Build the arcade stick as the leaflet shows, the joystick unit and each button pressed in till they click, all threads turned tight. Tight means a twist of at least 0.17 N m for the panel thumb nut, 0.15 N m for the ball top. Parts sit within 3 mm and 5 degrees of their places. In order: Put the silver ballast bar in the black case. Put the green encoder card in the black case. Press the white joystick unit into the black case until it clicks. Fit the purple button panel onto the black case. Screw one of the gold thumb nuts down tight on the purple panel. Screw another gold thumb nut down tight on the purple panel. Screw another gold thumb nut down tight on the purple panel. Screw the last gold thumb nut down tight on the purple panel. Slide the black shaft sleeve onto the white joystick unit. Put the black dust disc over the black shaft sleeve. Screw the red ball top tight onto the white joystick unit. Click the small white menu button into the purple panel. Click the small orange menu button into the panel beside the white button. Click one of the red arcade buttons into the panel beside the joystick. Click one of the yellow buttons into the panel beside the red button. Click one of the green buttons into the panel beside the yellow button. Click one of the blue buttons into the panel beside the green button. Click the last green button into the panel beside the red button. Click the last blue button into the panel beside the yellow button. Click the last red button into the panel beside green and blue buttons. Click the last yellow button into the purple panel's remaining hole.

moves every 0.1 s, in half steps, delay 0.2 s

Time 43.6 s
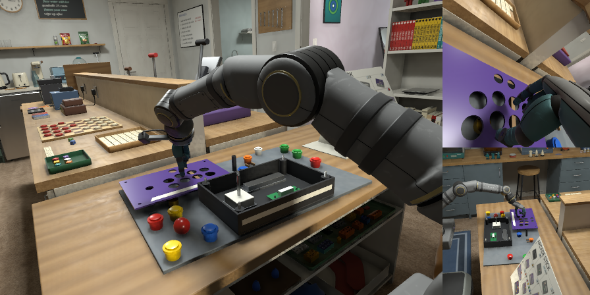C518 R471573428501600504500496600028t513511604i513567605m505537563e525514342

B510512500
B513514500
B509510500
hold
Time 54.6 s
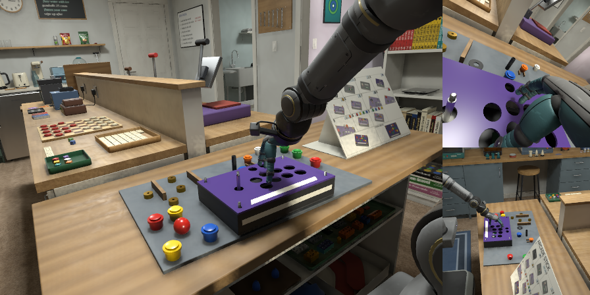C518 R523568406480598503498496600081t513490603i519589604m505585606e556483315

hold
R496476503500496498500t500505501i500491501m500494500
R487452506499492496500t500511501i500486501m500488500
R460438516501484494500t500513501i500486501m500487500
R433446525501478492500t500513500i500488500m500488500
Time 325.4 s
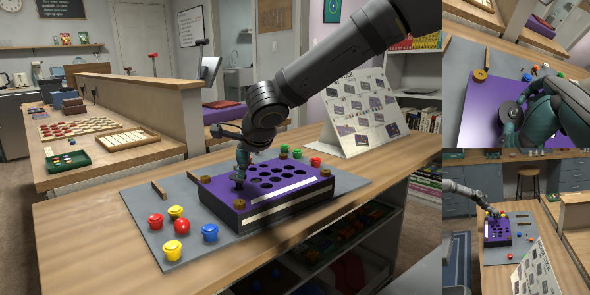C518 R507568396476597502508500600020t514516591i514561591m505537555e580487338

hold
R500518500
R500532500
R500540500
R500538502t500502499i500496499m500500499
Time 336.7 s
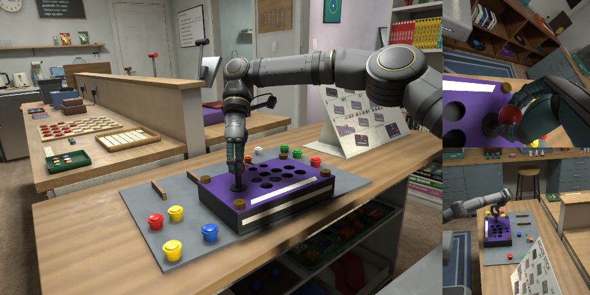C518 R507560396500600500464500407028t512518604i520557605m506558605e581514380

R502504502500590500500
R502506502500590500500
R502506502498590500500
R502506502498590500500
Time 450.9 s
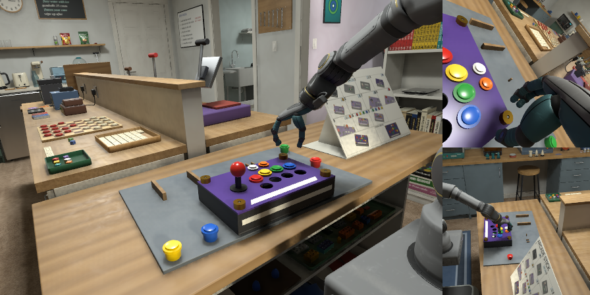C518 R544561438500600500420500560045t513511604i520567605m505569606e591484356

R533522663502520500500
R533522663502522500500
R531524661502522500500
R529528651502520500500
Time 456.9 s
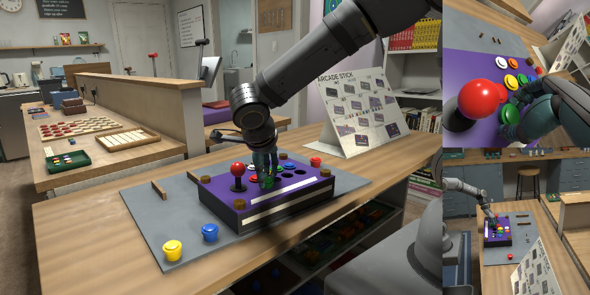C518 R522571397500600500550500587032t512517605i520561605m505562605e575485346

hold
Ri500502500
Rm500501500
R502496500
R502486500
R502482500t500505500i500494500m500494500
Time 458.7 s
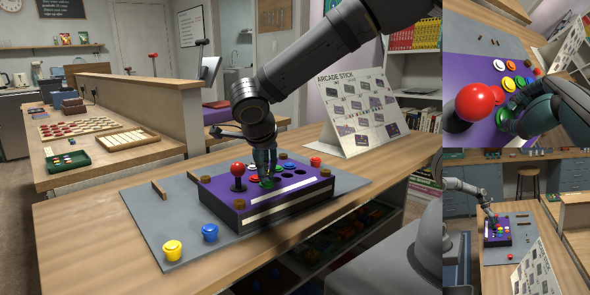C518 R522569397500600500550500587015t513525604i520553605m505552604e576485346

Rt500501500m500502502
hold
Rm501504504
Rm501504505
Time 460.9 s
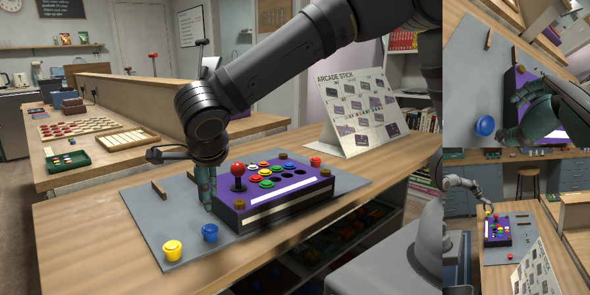C518 R490568371500600500503500600044t513511604i520567605m505568606e566488343

hold
hold
hold
hold
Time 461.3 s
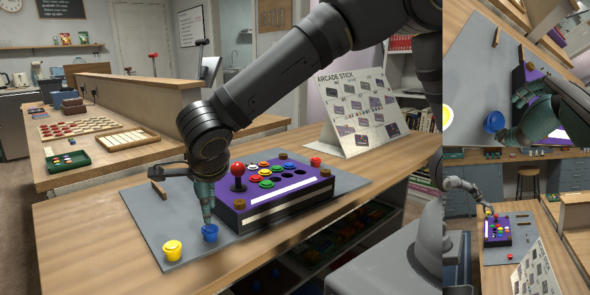C518 R490572371500600500500500600044t513511604i520567605m505568606e564489343

R502524500
R504546499500500498500t500503500i500497500m500497500
R504560499t500508500i500491500m500491500
R504554499t500502500i500497500m500497500
R502536500t500505499i499498499m500497499
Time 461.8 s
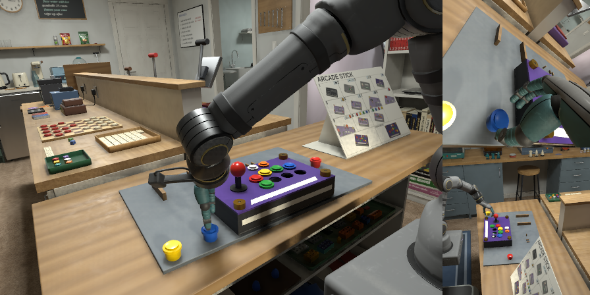C518 R490577371501600500500500600039t513513604i520564605m505565606e561490343

R504520499t500501500i500498500m500497500
Rt500504500i500495500m500495500
Ri500496500m500495500
Rt500500501i500501500m500499500
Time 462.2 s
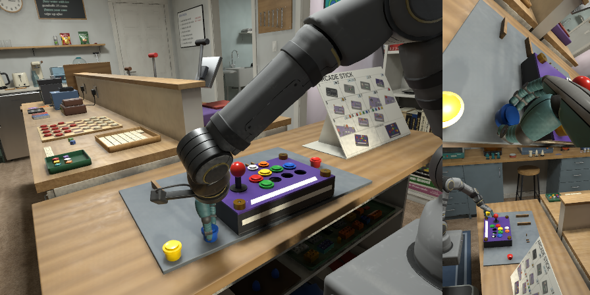C518 R490582371501600500500500600031t513516604i520560605m505560605e559491343

Rt500505499i500499499m500498499
Rt501510498i499497499m500497498
Rt501511497i499496499m500496498
R502486500500502502500t500507499
R502458500500506502500t500507499i500495500m500495499
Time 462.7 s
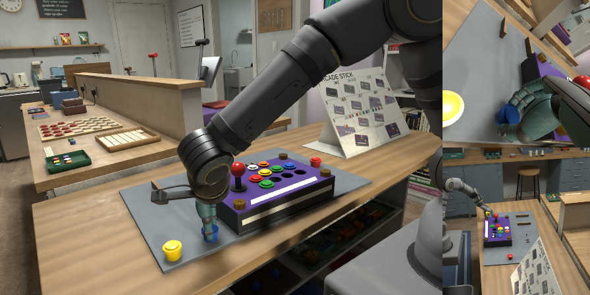C518 R490582371501600500500500600029t513518604i520559605m505560605e559491343

R505418503500516502500
R511382508500530500500t500509498
R528364522500546500500
R553366542500562498500t501511498i499496499
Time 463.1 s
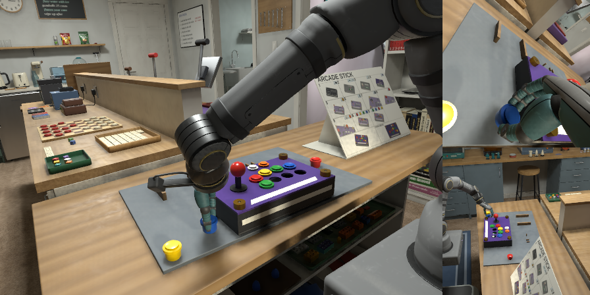C518 R490572371500600500507500600029t513518604i520558605m506559605e563489343

R581388566500572498500t501511498i499495499m500494499
R605420587500578498500
R620446599500582500500t501511498
R628464606500584500500
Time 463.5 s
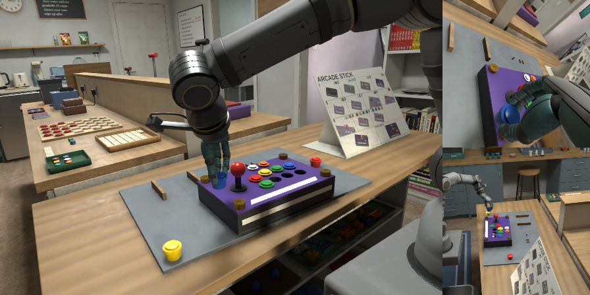C518 R500553380500600500541500591028t513518604i520559605m506559606e569487344

R628482606500584498500
R621506601500582498500
R604540585500576498500
R579574563502566498500
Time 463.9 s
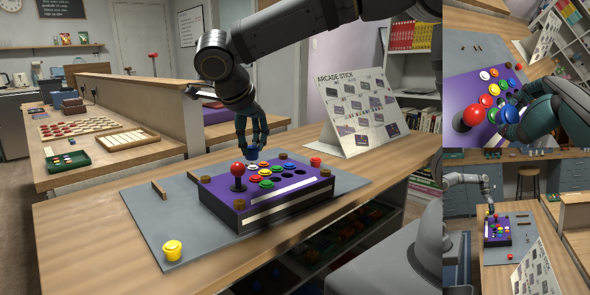C518 R516549394500600499573501569028t513518604i520559605m506559606e573486346

R551590539502550500500
R529588518502534500500
R513568508500520500500
R508540501
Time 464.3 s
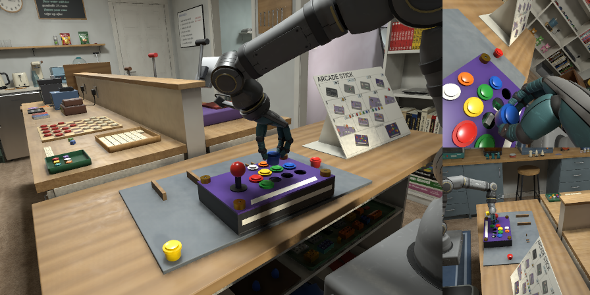C518 R528559404500600499592500540028t513518604i520559605m506559606e570487351

hold
hold
hold
R502502500
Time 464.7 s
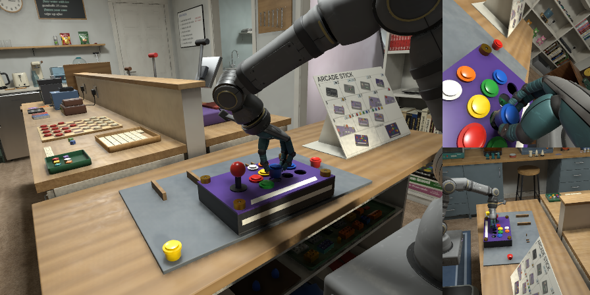C518 R529566405500600499594500534028t513518604i520559605m506559606e567489353

hold
R502512502
R502520502t501509499i499496499m499496499
R502530502t500503500i500499500m500498500
R502530502t500499500i500501500m500501500
R502524500t500499500i500501500
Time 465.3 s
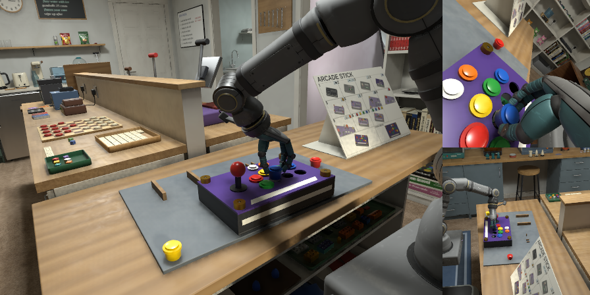C518 R529568405500600499594500534029t513518604i520559605m505559606e566489353

Rt500498500i500502500m500502500
Rt500498500i500503500m500503500
Rt500497500i500503500m500503500
R504502499t500498500i500503500m500504500
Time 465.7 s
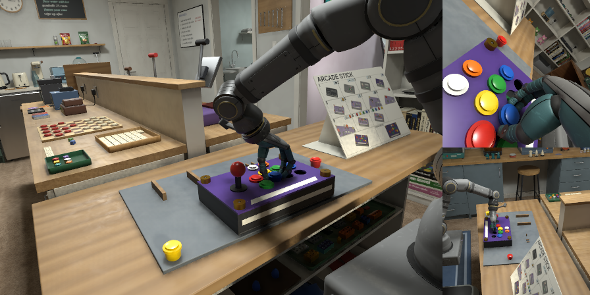C518 R528571405500600499594500534032t512516605i520561606m506561606e565490354

Rt500499500m500502500
hold
hold
R504492499m500500499
R504482499t500504500i500496500m500496499
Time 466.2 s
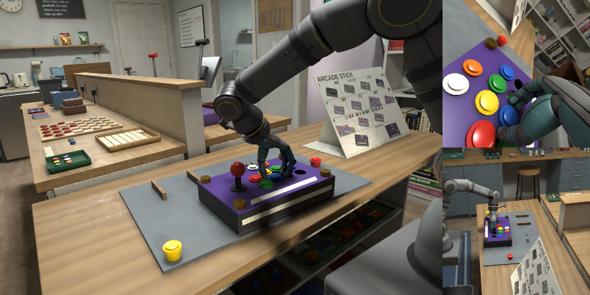C518 R529571405500600499594500534038t512514604i520564606m506565606e564490354

R504480499t500509500i500494500m500494500
R502484500t500511500i500494500m500490500
R502492500t500505500i500494500m500495500
Rt500504500i500494500m500495500
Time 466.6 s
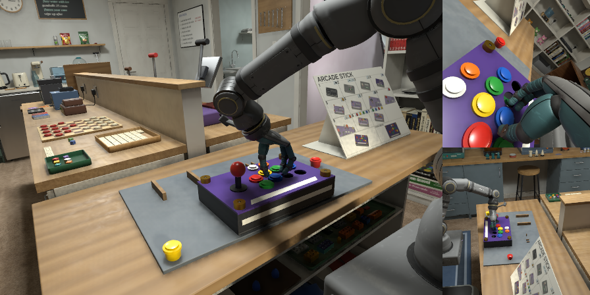C518 R529568405500600499594500534026t512521605i520559606m506559606e566489353

Rt500502499i500497499m500498499
Rt500501500i500498500m500498500
R504504497t500502499i500498499m500498499
R504506497t501506499i499496499m500497499
R504512497t500501500i500499500m500499500
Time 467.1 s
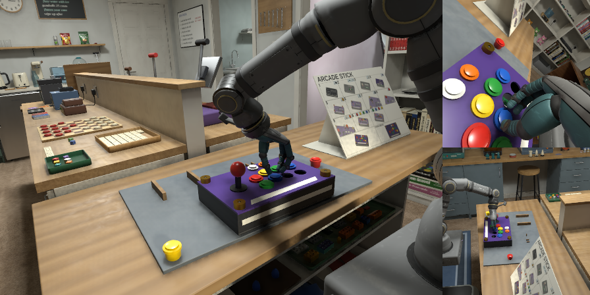C518 R529568405500600499594500534017t513525604i520554605m506554605e566489353

R502516500t500504500i500498500m500498500
R502522500t500497501i500502501m500501501
R502524500
R502522500
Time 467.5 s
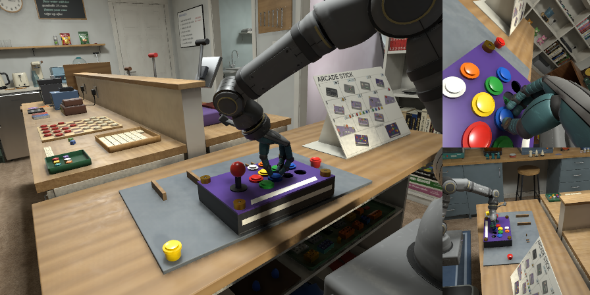C518 R529569405500600499594500534012t513528604i520552605m506552605e565490354

Rt500497501m500502502
hold
hold
R500494498t500491500i500506500m500510504
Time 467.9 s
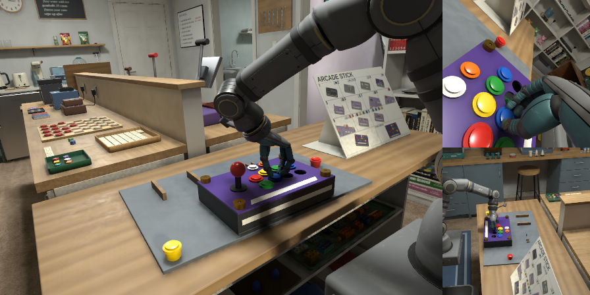C518 R529570406501600500594500534014t513526604i520553606m505552603e565490354

R502470500500496500500t500483500i500512500m500518504
R512448510500488500500t500479499i500513500m500523503
R528434526500480502500t500489500m500513500
R553452555500468502500t500498500m500502499
R573478582500460502500m500496499
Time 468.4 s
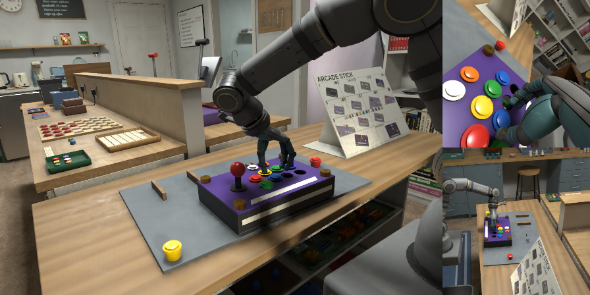C518 R530564407501600499592500539048t513508604i520566606m505572607e568488352

R589502602502454500500t500503500m500496499
R598514612502450500500
R601518616502448500500
R605520617502448500500
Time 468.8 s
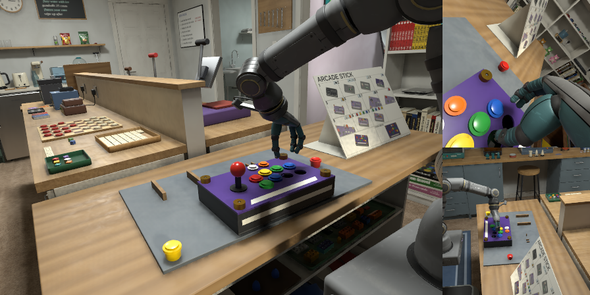C518 R541561421500600499581500559044t512511604i520567606m505568605e575486352

R605520619502448500500
R603522618502448502500
R596526609502450502500
R583532594502456502500
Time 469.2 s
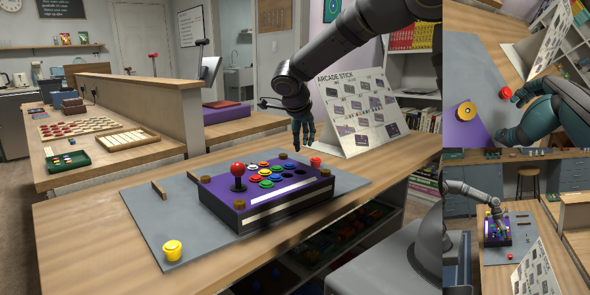C518 R557564440500600499562501579044t512511604i520567606m505568605e579485355

R561540567502466500500
R539546543502476500500
R519536519
R509524507
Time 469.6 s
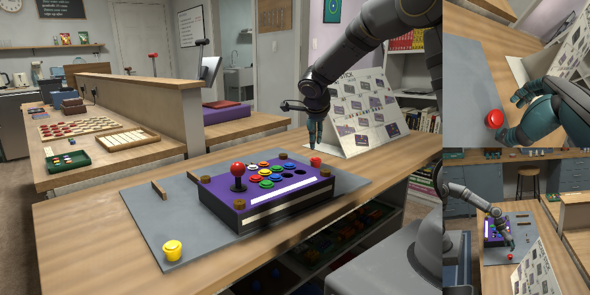C518 R567570452500600499544500590044t512511604i520567606m505568605e579487360

hold
hold
hold
hold
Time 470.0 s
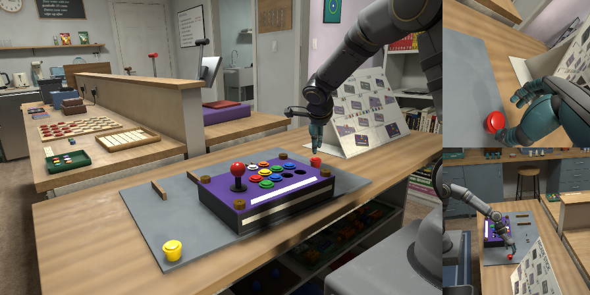C518 R568572453500600500541500591044t512511604i520567606m505568605e579487362

R504524499
R504546499t500502500i500497500m500497500
R504560499t500508500i500491500m500492500
R502556500t500502500i500497500m500497500
R502538498t500506499i500498499m500498499
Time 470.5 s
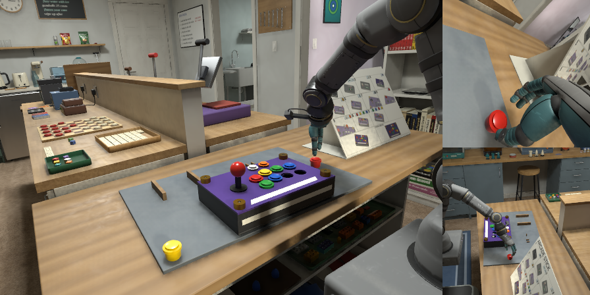C518 R568576453500600500542500591042t513512604i520566606m505566605e577489364

Rt500501500i500497500m500498500
R504508499500502502500t500504500i500495500m500495500
R504504499t500503500
Rt500499500i500499500m500496500
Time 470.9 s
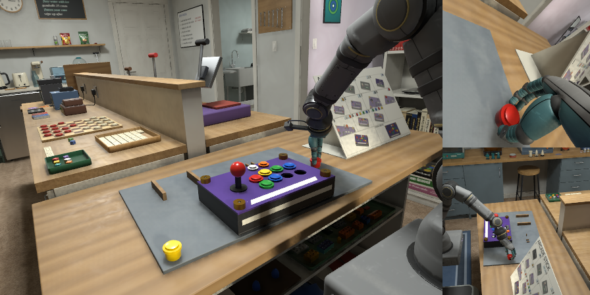C518 R568582453500600500542500591033t513517604i520562605m505563605e575490365

R502502500500500500500t500504499i500498499m500499499
Rt501510498i500496499m500498499
Rt501514498i499494499m500497499
R502488498m500496499
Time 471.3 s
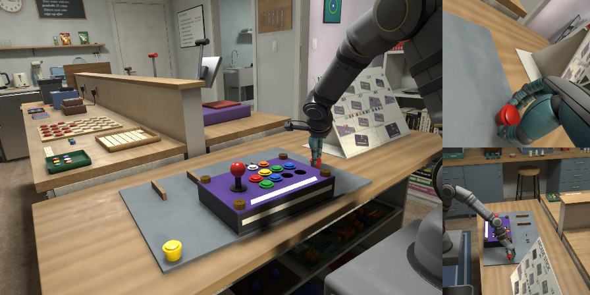C518 R568582453500600500542500591030t513517604i520559605m505559605e575490366

R502462498t501512498i499493499m500494499
R494434487i499492498m500494498
R481410467500498500500
R458412440
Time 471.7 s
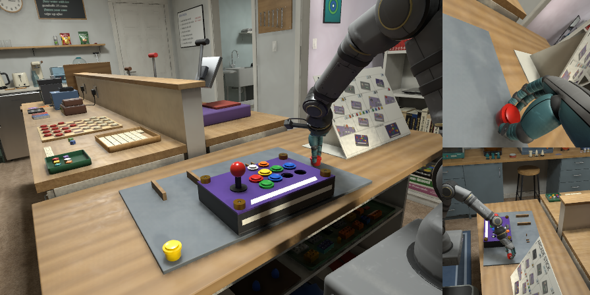C518 R568577453500600500542500591028t513519604i520559606m505560605e577489363

R438430410500496500500
R422454389500496500500
R414470378500496500500
R411478372500496500500
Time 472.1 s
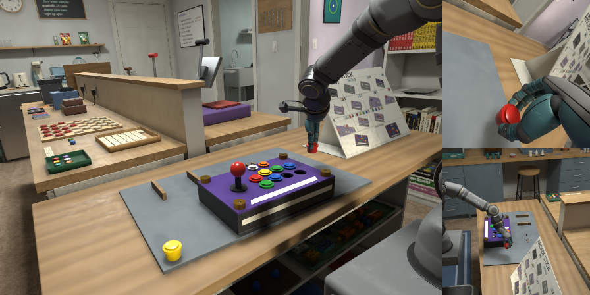C518 R560565441500600500540500591028t513518604i520558605m505559605e584484352

R409480372
R414486378498496500500
R422494389
R440510412
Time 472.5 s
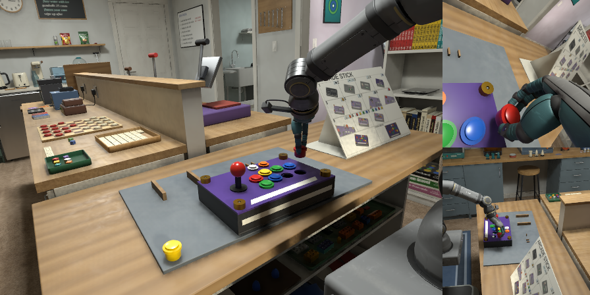C518 R545562422500600501539499592028t513518604i520558605m505559605e589483344

R461528441498498500500
R481534467
hold
hold
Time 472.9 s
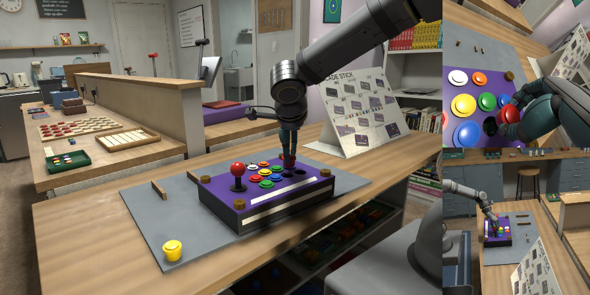C518 R537564411500600500538500593028t513518604i520558605m505559605e588483343

hold
hold
R502512500
R500522502t501509498i500495499m500496499
R500532502t500503500i500498500m500499500
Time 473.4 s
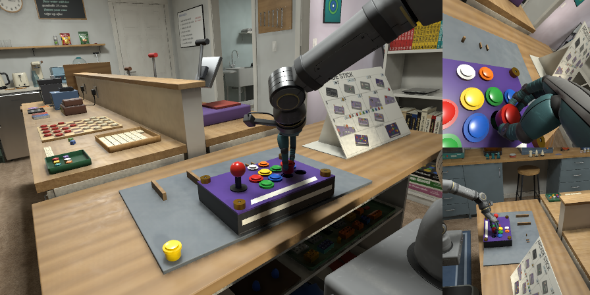C518 R537566410500600500537500593028t513518604i520558605m505559605e588483344

R500532500t500499500i500501500m500501500
R502524500t500499500i499501500m500501500
Rt500499500i500502500m500502500
Rt500498500i500503500m500503500
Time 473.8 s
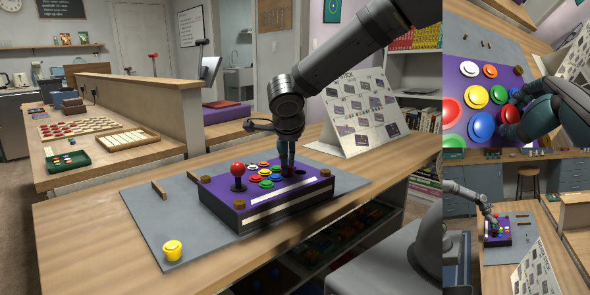C518 R536569410500600500537500593030t512517605i520559606m505560605e586483345

Rt500497500i500503500m500503500
R504502499i500504500
hold
hold
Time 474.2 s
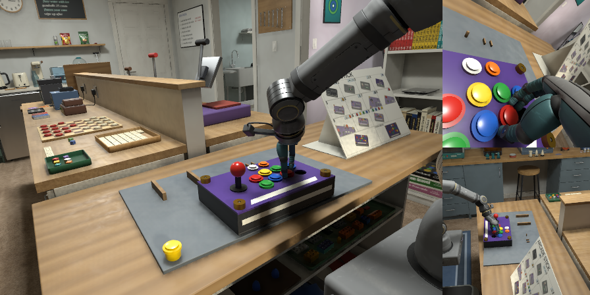C518 R536571410500600500537500593035t512515605i520562606m505563605e585483345

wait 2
R502492500m500499500
R502484500t501504500i500497500m500497500
R502480500t501506500i500495500m500492500
R504484497t500511500i500494500m500495500
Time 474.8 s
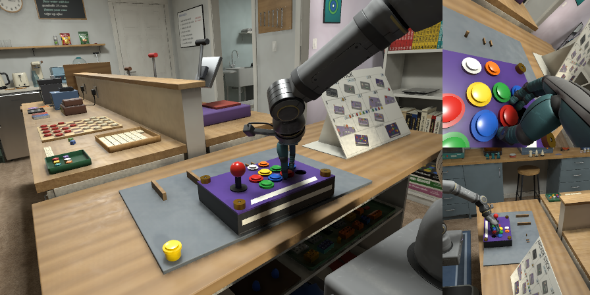C518 R536570410500600500537500593038t512514605i520564606m505563605e586483345

Rt500505500i500494500m500495500
Rt500505500i500494500m500496500
Ri500498500m500498500
Rt500507498i500497499m500497499
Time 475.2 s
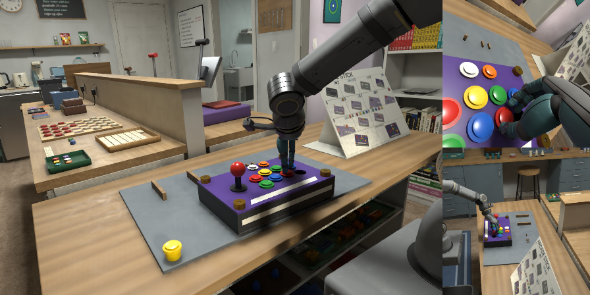C518 R536568410499600500537500593023t513522605i520557606m505557605e587483344

R502504500t500501500i500499500m500499500
R502506500t500504499i500496499m500497499
R502512500t500499500i500499500m500499500
R504518499t500503500i500498500m500499500
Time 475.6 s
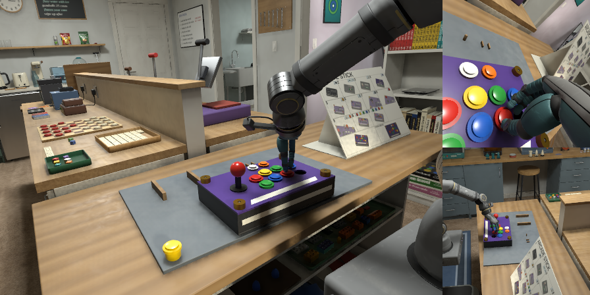C518 R536568410500600500537500593016t513526604i520554605m505554605e586483344

R504522499t500499501i500501501m500501501
R504524499i500501500
R504524497500500500500t500498500
R502522498
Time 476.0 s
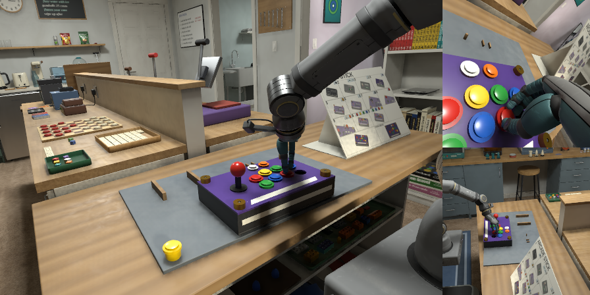C518 R536569410500600500537500593013t513527604i520553606m505552604e586483345

Rt500499500
Rt500499500m500503504
Rt500501500m500505503
Rt501505499i500498500m500502502
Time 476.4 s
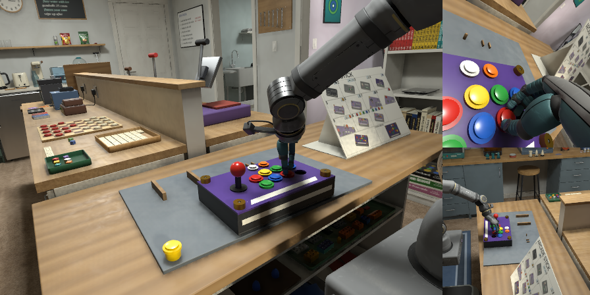C518 R537570410500600501537499593015t513525604i520553605m505551602e585483345

R503506495t501504499i500499500m500504502
R503480495t500496500i500506500m500508503
R502440498t500488500i500513500m500513503
R499396496t500485501i500514500m500513502
R488372486
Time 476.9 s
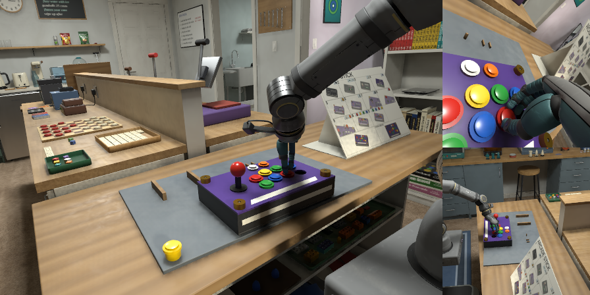C518 R536567410500600500537500593023t513523604i520558605m505559605e587483344

R467378467500502500500
R437410443
R409456423
R389496408500502500500
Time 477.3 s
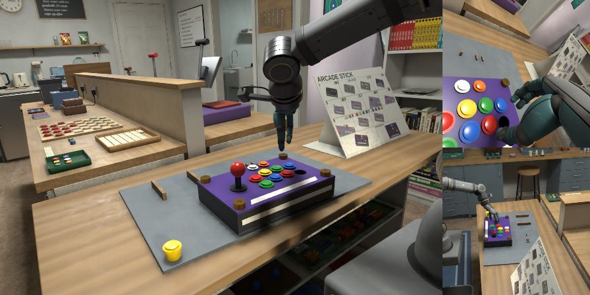C518 R532548406500600500538500593043t513512605i520567605m505567605e591483341

R379524399
R377538398500504500500
R377544396
R377546396
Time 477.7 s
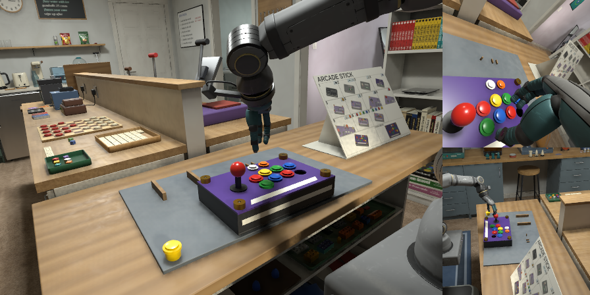C518 R516548394500600501539499592043t513512605i520568605m505567605e584483343

R377546396498502500500
R379544395
R379544397498502502500
R386554402500502502500
